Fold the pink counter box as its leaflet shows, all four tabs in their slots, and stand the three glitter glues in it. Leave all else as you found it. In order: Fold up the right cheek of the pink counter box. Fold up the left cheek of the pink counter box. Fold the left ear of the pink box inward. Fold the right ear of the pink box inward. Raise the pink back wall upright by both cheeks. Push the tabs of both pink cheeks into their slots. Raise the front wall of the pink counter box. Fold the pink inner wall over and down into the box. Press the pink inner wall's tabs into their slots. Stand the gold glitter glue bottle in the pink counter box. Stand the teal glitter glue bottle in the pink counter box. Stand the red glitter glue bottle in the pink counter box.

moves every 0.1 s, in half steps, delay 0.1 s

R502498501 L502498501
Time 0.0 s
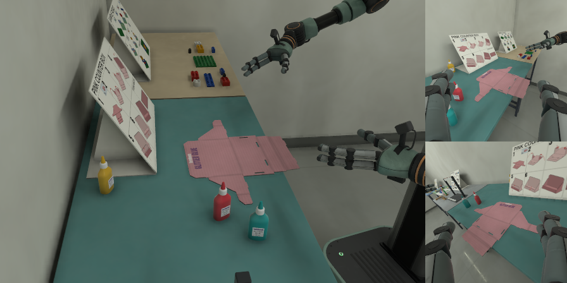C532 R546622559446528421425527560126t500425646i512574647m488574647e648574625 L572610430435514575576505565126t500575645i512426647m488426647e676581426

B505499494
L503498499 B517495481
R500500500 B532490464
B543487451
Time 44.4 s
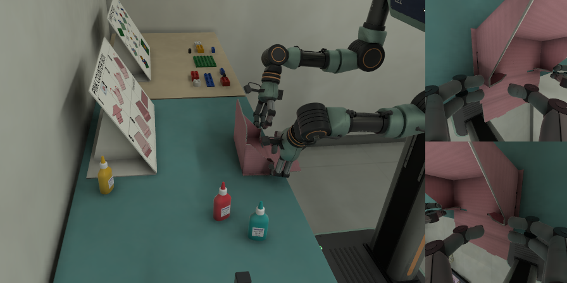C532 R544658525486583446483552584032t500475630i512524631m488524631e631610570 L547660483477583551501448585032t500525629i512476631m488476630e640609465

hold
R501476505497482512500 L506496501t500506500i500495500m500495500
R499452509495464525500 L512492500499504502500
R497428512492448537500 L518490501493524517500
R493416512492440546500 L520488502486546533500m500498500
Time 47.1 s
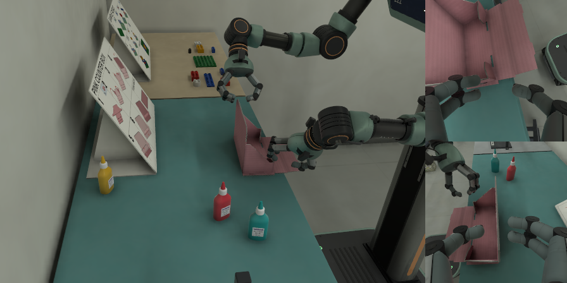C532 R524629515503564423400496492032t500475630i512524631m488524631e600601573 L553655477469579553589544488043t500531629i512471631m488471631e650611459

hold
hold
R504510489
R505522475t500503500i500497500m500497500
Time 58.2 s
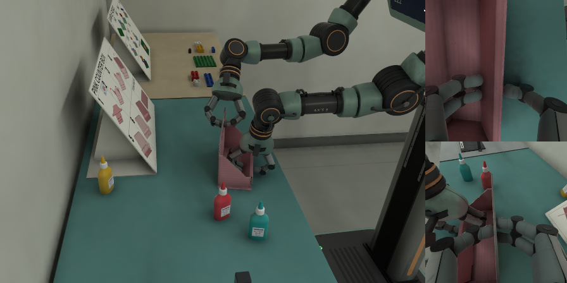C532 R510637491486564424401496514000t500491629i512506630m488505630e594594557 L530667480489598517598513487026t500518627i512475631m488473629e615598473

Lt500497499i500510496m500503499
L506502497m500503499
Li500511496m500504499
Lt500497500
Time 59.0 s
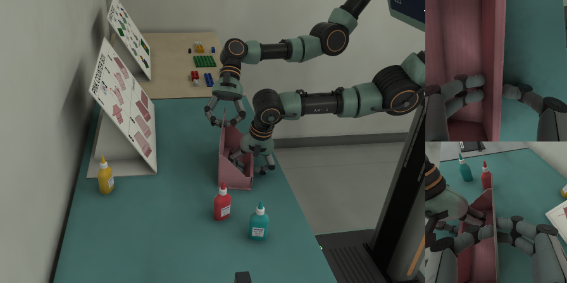C532 R510637491487564424401496514000t500491629i512506630m488505630e594594557 L530668480490598517598513487022t500516626i512477632m488475629e615598473

Li500513494
Lt500494499i500514494m500506498
Lt500493498m500506497
Lt500493498i500515493m500507496
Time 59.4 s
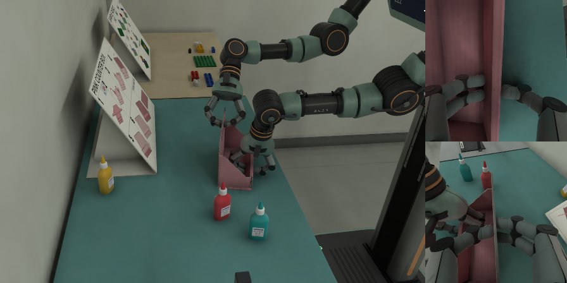C532 R510637491487564424401496514000t500491629i512506630m488505630e594594557 L530668479490598517598512487019t500514626i512478632m488477630e615599473

Lt500492497m500508496
L501498498500500500500i500516492
L496498500498498492500t500491497m500509496
L492500502496496484500i500517491m500509495
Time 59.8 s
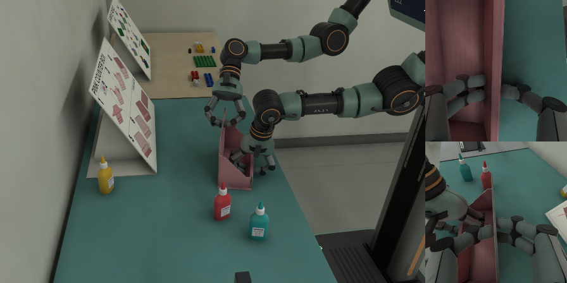C532 R510637491487564424401496514000t500491629i512505630m488505630e594594557 L530668479491598517598511487019t500514626i512479632m488477630e613597473

L489500503496496484500t500489495i500517491m500510495
L489500503498498487500
Lt500486493
hold
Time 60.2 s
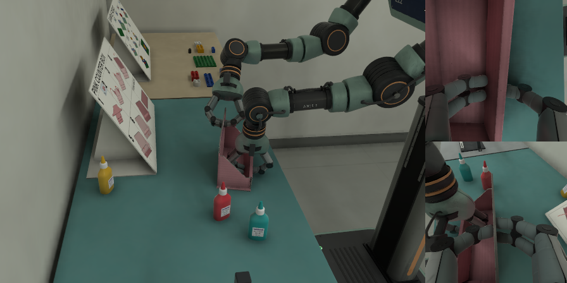C532 R510637491486564424401496514000t500491629i512506630m488505630e594593557 L529668479502599514599500489018t500516628i512482631m488479629e605591471

Lt500485491m500509495
hold
L499500502501500503500
L499500502500500504500
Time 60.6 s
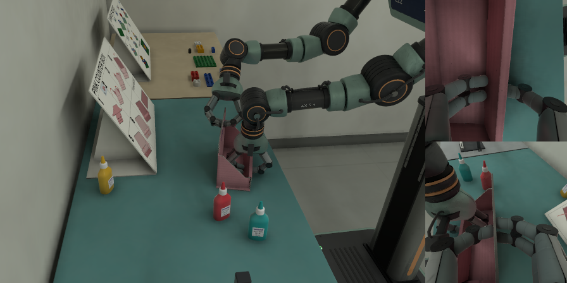C532 R510637491486564424401496514000t500491629i512506630m488505630e594593557 L529668479501599514599500488018t500516628i512481631m488479629e606592472

L501500503500500504500
L501498503501500505500
hold
hold
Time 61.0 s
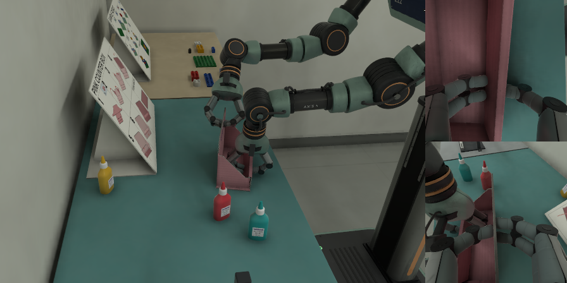C532 R510637491486564424401496514000t500491629i512506630m488505630e594594557 L529668479499599515599503488018t500515627i512481631m488479629e608594472

L501498503501500503500
L501498503500500504500
L503498502500500504500
L503498502501500505500
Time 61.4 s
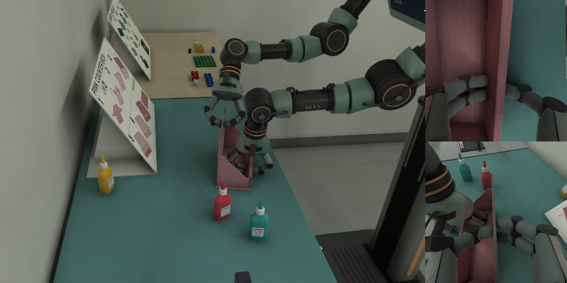C532 R510637491486564424401496514000t500491629i512506630m488505630e594594557 L529668479497599515599505489017t500515627i512481631m488479630e610595473

L503498502501500505500
L503498502501500505500
Rt500515491m500485489 L503498502500500504500t500486492i500517492m500511494
L504498500500500504500
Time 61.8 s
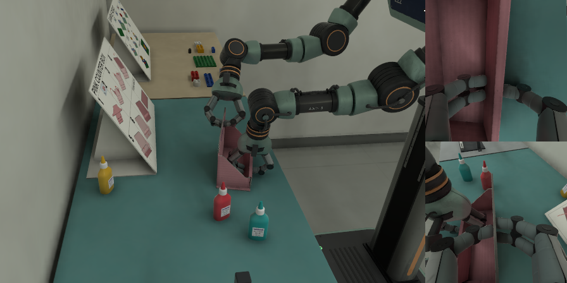C532 R510637491486564424401496514000t500491629i512505630m488505630e594594557 L530668479493599515599508489017t500514627i512480632m488479630e612597473

L504498500501500505500
L506498501505500507500
L506498501506502506500
L504498500506502506500
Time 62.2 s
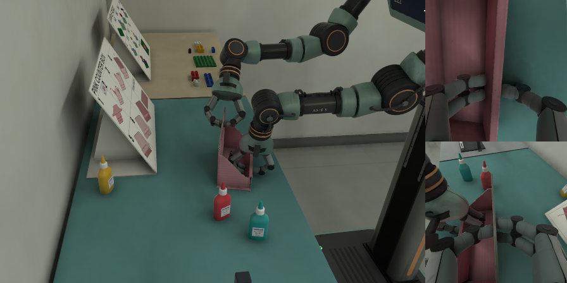C532 R510637491486564424401496514000t500491629i512505630m488505630e594594557 L530668480490598518599512489017t500514627i512480632m488478630e615598473

L504498500
L505496499501500503500i500519490
L507496500
hold
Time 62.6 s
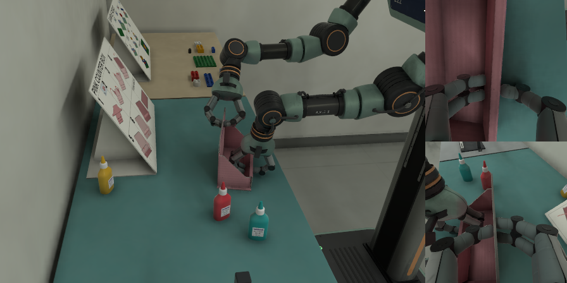C532 R510637491486564424401496514000t500491629i512506630m488505630e594594557 L530668480488597519599514490016t500513627i512480633m488479630e616599473

hold
L505498499
hold
hold
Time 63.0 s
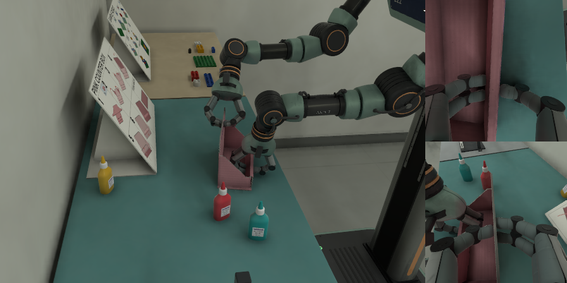C532 R510637491486564424401496514000t500491629i512506630m488505630e594594557 L531668480488597519599514490015t500512626i512480632m488479630e617600473

hold
Lt500489494i500518490
hold
hold
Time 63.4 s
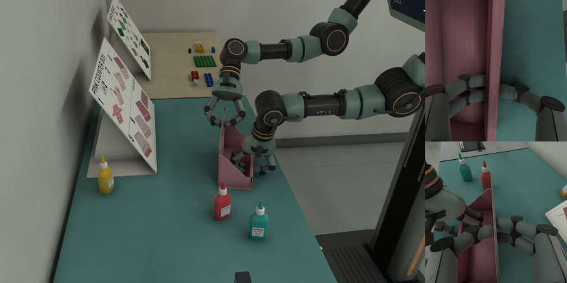C532 R510637491486564424401496514000t500491629i512505630m488505630e594594557 L531668480488597519599514490014t500512626i512481632m488480630e617600473

hold
hold
hold
hold
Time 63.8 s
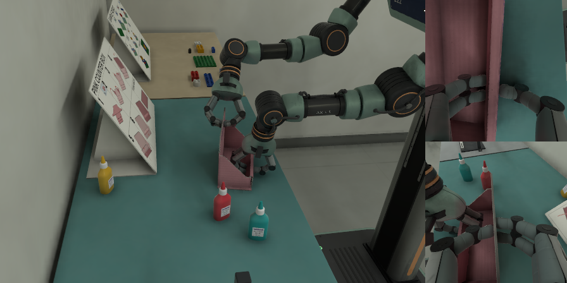C532 R510637491486564424401496514000t500491629i512505630m488505630e594594557 L531668480488597519599514490013t500511626i512481632m488480630e617600473

hold
hold
hold
hold
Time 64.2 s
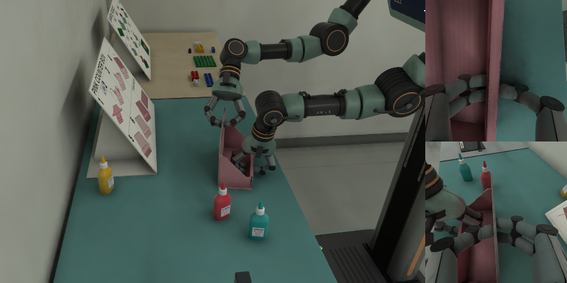C532 R510637491486564424401496514000t500491629i512505630m488505630e594594557 L531668480488597519599514490013t500511626i512481632m488480630e617600473

hold
hold
hold
hold
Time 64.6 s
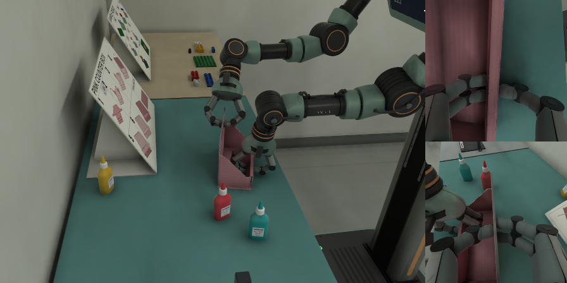C532 R510637491486564424401496514000t500491629i512505630m488505630e594594557 L531668480488597519599514490013t500511626i512481632m488480630e617600473

Lt500488494i500520489m500512493
hold
hold
L498496499496502495500t500492496i500513493m500508496
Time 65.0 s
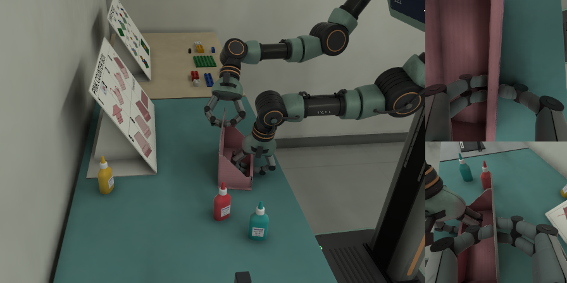C532 R510637491486564424401496514000t500491629i512505630m488505630e594594557 L531668480489598519599513490010t500510626i512483632m488482629e617600473

L496498500494502487500t500498499i500503498m500501499
L493498500494500483500t500501500i500498501m500498501
L493500500494500483500t500501501i500504498m500500501
L493500500t500493497i500510495m500506498
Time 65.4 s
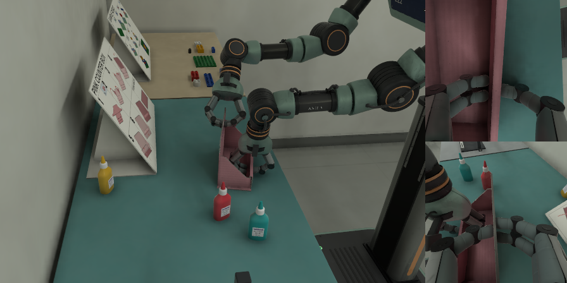C532 R510637491486564424401496514000t500491629i512505630m488505630e594594557 L530668479500599515599502489013t500513628i512483632m488482629e608594472

L495500501t500486492i500515492m500512495
Rt500514492i500486490 L496500500501500498500t500483489i500515491m500513494
Li500514492
hold
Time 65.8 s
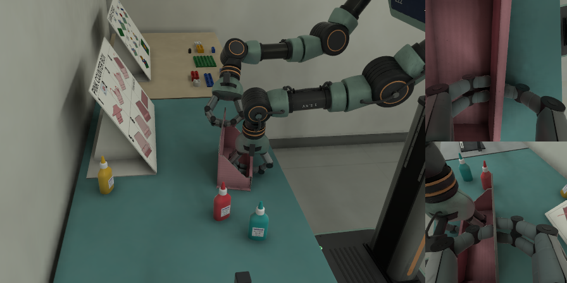C532 R510637491486564424401496514000t500491629i512505630m488505630e594593558 L530668479502599514599499489008t500512628i512487630m488486629e606592472

L497498501i500512493m500510495
L499498502m500508496
hold
L499496502501500505500
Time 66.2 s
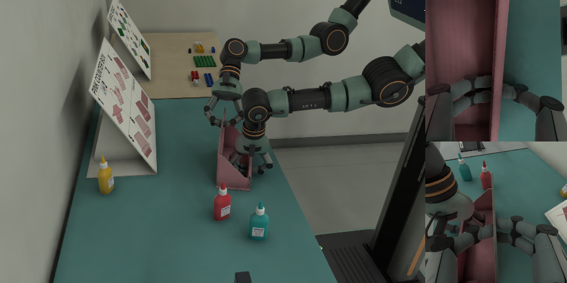C532 R509637491486564424401496514000t500491629i512505630m488505630e594594558 L530669479502599514599499488006t500511627i512488630m488487628e607593472

L499496502502500508500
L502496501501500510500t500485490i500513493m500510496
L502496501501500510500t500485491
L502496501501500510500i500514493
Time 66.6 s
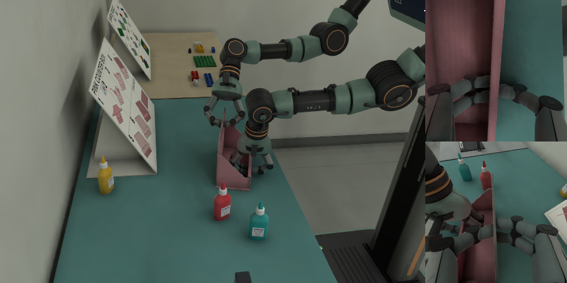C532 R509637491486564424401496515000t500491629i512505630m488505630e594594558 L530668479496599515599505488004t500509627i512488631m488487629e611596473

L502496501501500510500t500485490m500511495
L502496501506498510500i500515491m500511494
L503496502508498509500
L503496502509500508500
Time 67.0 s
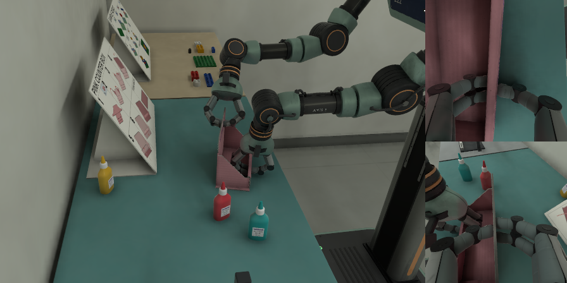C532 R509637491486564424401496514000t500490629i512505630m488505630e594594558 L531668479490598518599512489004t500509628i512487632m488487630e615599473

L504496500506500506500
L504496500
hold
L504496500500502500500
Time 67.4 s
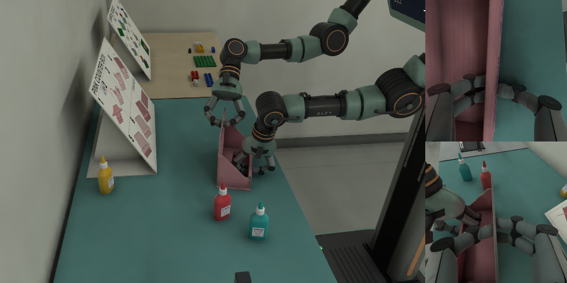C532 R509637491486564424401496514000t500490629i512505630m488505630e594594558 L531668480488597520598514490004t500509628i512487632m488487630e617600472

L503496499498502499500
L503496499498500499500
L503496499498500499500
hold
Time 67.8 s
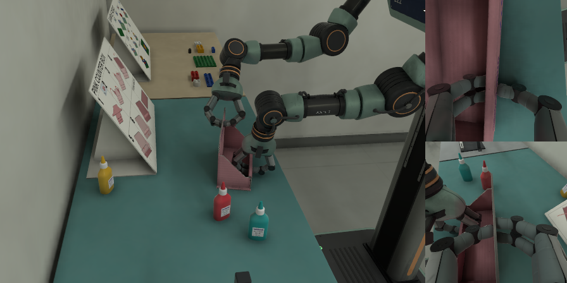C532 R510637491486564424401496514000t500490629i512505630m488505630e594594557 L531668480489598519599513489004t500508628i512487632m488487630e616599473

hold
Rt500511494i500489492m500488492
Rt500504499i500496498m500496498
Rt500499500i500501500m500501500
Rt500498500i500502500m500502500
Rt500496500i500503500m500503500
Rt500496500i500504500m500504500 L500496500
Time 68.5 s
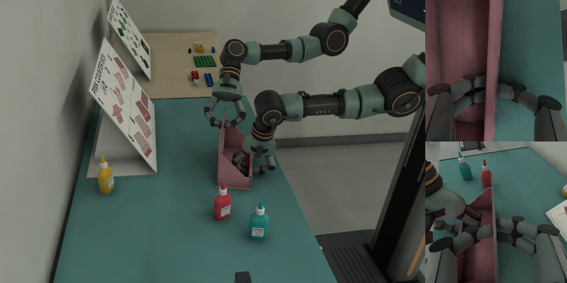C532 R510639491487564424401496514002t500488629i512507630m488507630e594594558 L531668479490598519599512489004t500508628i512487632m488487630e616599473

Rt500490500i500510500m500511500
Rt500490500
Rt500492500
Rt500498500i500503501m500503501
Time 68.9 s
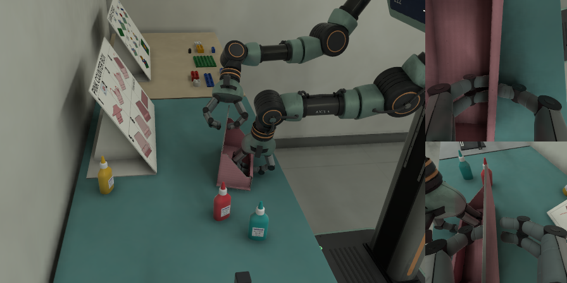C532 R510639491487564424401496514021t500478629i512516630m488516630e594594558 L531668479490598519599513489004t500508628i512488631m488487629e616599473

Ri500504501m500504501 Lt500489492i500512493m500509495
R502488501t500499500i500506500m500505500 L503500499t500496498i500504498m500503499
R502478501499502502500i500505500 L504498500t500501500i500499500m500499500
R504474505 L504492500501500498500t500502500i500498500m500498500
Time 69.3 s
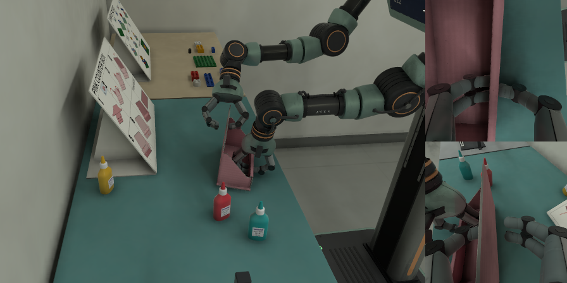C532 R510638491486564424401496514027t500477629i512521630m488521630e595594557 L531668479489598519599513489005t500509628i512487632m488487629e616599473

R505472512t500498500i500503500m500503500 L503484502t500503500i500497500m500497500
R506462522t500497500i500504500m500504500 L502470501504500500500t500504500i500497499m500496499
R507454532i500503500 L502460501506500501500t500508501i500497499m500495500
R513456542 L505454499508502498500t500506501i500498499m500498501
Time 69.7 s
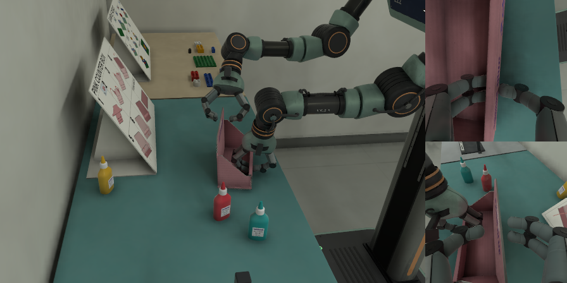C532 R510631494486564424401496515034t500474629i512525631m488525630e597596559 L531664480490597521599513489013t500513628i512483632m488483629e617600473

R518468549 L512460500508502493500m500501501
R525480570502510497500 L514476499506502497500
R529484586503520495500 L514496499503500502500
R533490595506528494500 L513510501
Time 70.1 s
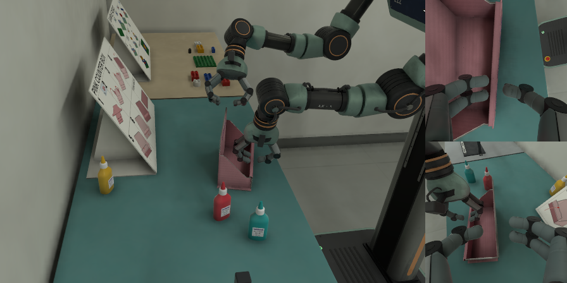C532 R514625507483565426402497520036t500473629i512526631m488526630e603602567 L533658479492596526599511489018t500518629i512482631m488482630e618601472

R534492598506532494500 L507514500
R535496596507534492500 L504514500
R533496595507534492500 L504514500m500499502
R531498594507534492500 L504514500m500498504
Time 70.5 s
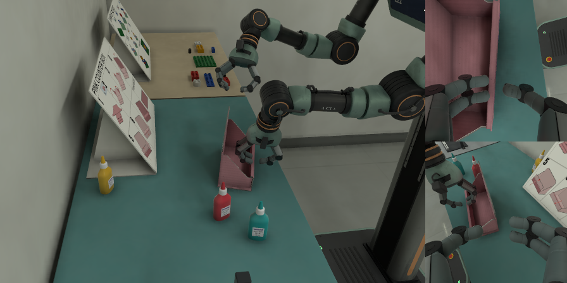C532 R520624527469569434409500542036t500473629i512526631m488526630e615608580 L534659480490596526599513489017t500518629i512482631m488484627e619601471

R531500594507532492500 L505514499m500497505
R531500594507532492500 L505516499m500496506
R531500591508532493500 L507516500
R531500591508534493500 L508516498m500495507
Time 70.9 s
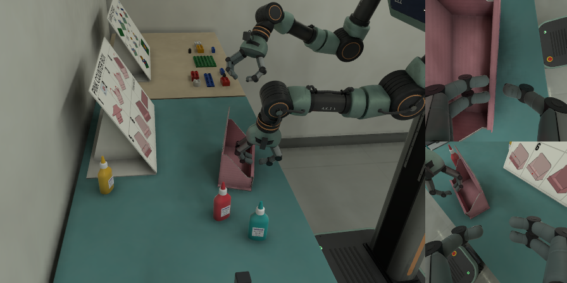C532 R527624548459574446422502563036t500473629i512526631m488526630e625608598 L533659480490596525598513489017t500518629i512482631m488484627e618601471

R531502587506532494500 Lm500495508
R525502572505526496500 Lm500494509
R516500548505518496500
R508498523504510498500 Lm500494508
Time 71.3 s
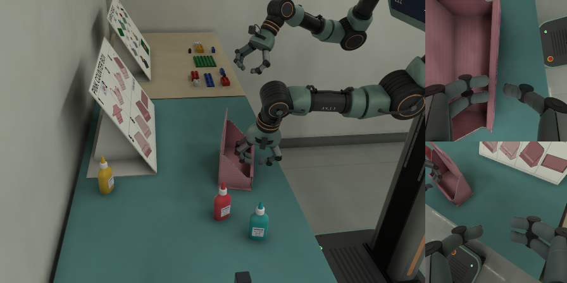C532 R532625565452577459437501577036t500473629i512526631m488526630e631603616 L533659480489596525598514489018t500518629i512482631m488483628e619601471

Lm500494508
hold
Lm500493509
hold
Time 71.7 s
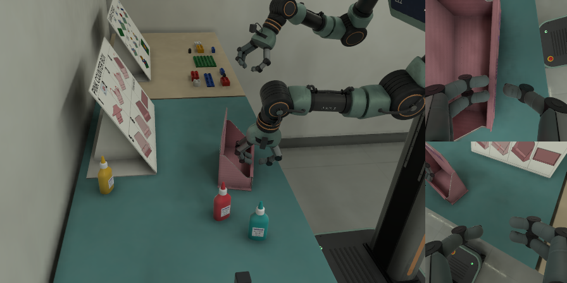C532 R532625567451578461439501579036t500473629i512526631m488526630e632603617 L533659479489596525598514489018t500518629i512482631m488484629e619601471

Lm500492509
R499500497
Lm500491509
R499500497
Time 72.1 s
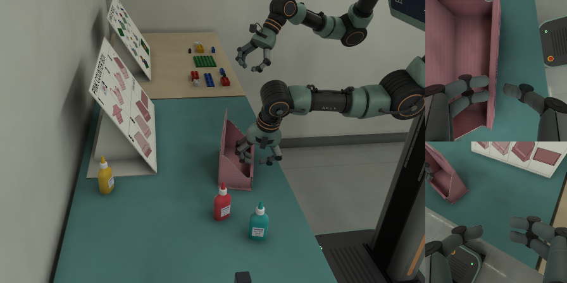C532 R532625567451578461439501579036t500473629i512526631m488526630e632603616 L533659479489596525598514489018t500518629i512482631m488484630e619601471

Lm500490509
hold
hold
L507500500m500489509
L508480498t500504500i500497499m500485508
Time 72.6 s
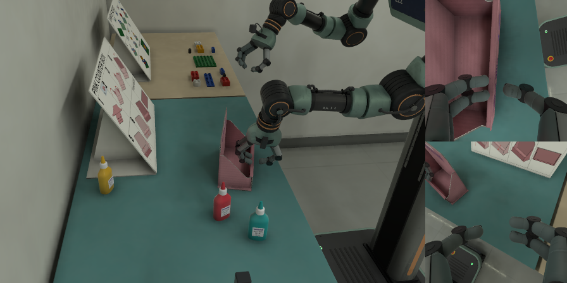C532 R532625567451578461439501579036t500473629i512526631m488526630e632603616 L533659479489596525598514489018t500518629i512482631m488483630e619601472

L504462486t500509501i500492500m500479505
L498444471m500495496
L496446459t500505500i500495500m500503493
L492458449502498501500m500507495
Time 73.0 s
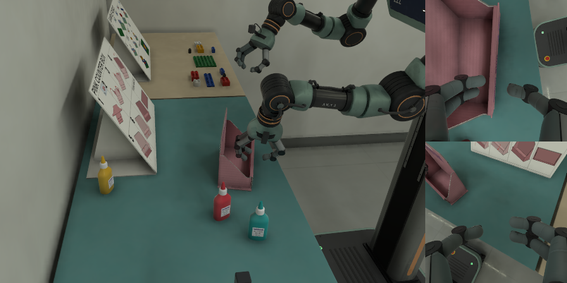C532 R532625567451578461439501579036t500473629i512526631m488526630e632603617 L533651475491596526599512489037t500526630i512475631m488468635e618601468

L485472429506482501500m500504497
L477476411511462502500
L474480400516446505500
L476484401518438505500
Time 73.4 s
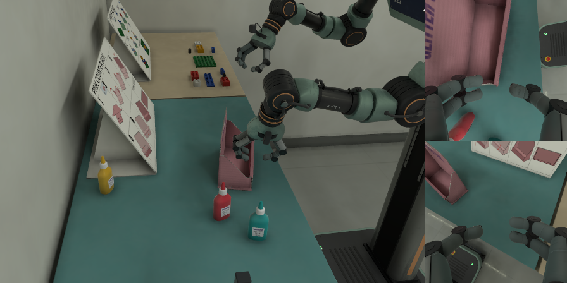C532 R532625567451578461439501579036t500473629i512526631m488526630e632603617 L529645460485595528599513508036t500527629i512474631m488473631e617600454

L478486402519436506500
L477486404518436508500
L476488405517438507500
L474490404517438507500
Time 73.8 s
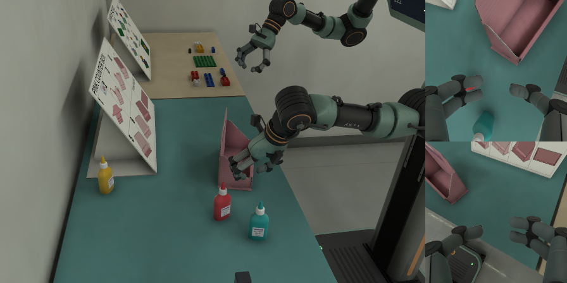C532 R532625567451578461439501579036t500473629i512526631m488526630e632603617 L524642439467590529584514553036t500527629i512474631m488473631e620598439

L474490404518436508500
L475490403519434506500
L476492405518436505500
L475492407517438507500
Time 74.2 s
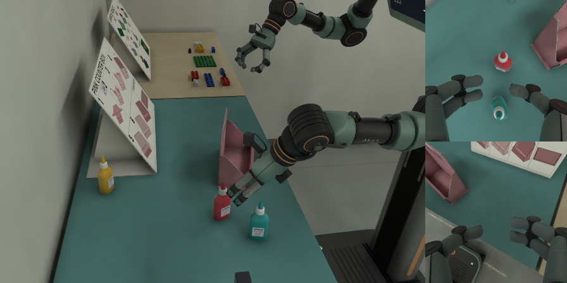C532 R532625567451578461439501579036t500473629i512526631m488526630e632603617 L517640419451584522550507586036t500527629i512474631m488473631e622594429

L480494426513450505500
L488494449509464505500
L494496474503482502500
hold
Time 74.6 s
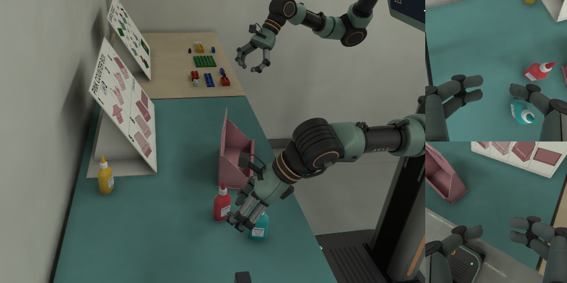C532 R532625567451578461439501579036t500473629i512526631m488526630e632603617 L513639404443581512520500598036t500527629i512474631m488473631e622592426

L502496501499500502500
hold
hold
L502498501500500500500
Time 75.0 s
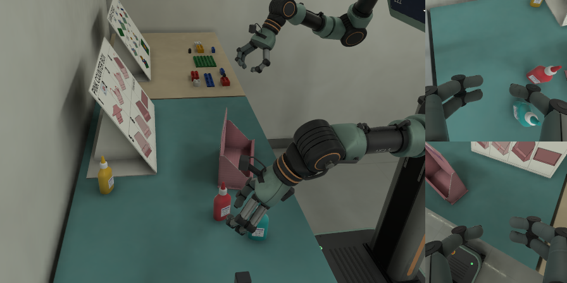C532 R532625567451578461439501579036t500473629i512526631m488526630e632603617 L513639404442581511519500598036t500527629i512474631m488473631e622592425

hold
B503501496
B512505484
B524511467
B535516451
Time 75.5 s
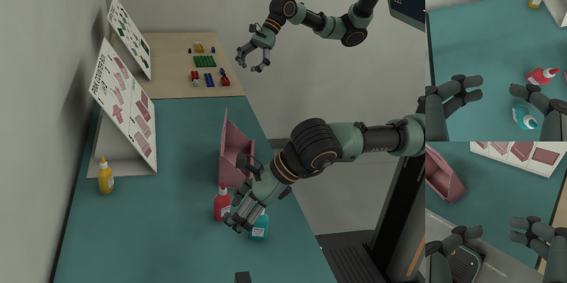C532 R532624569450578463441501581036t500473629i512526631m488526630e632603615 L508638407442581513522500598036t500527629i512474631m488473631e613592425

B545520439
B550521433
B551522431
B546520435
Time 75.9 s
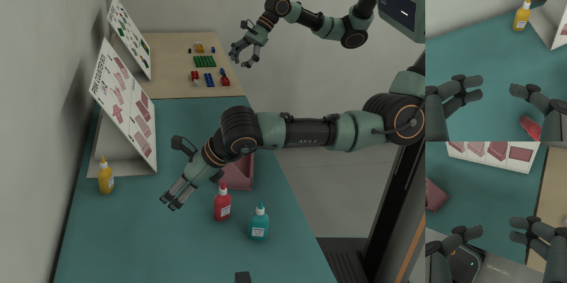C532 R522625581444578472456501590036t500473629i512526631m488526630e630603609 L470640426446581523539499592036t500527629i512474631m488473631e576592426

B540517443
B530512458
B518508475
hold
